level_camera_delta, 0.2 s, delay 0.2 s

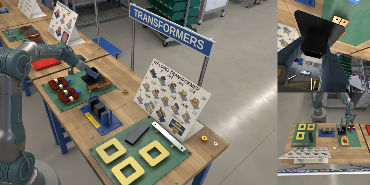R -257 759 1112, 50 76 41, -63 0 77, 51. Base. Camera 929, 3 63 77, 100 -4 0

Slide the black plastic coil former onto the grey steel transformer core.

R532487403499501500490 B500500500
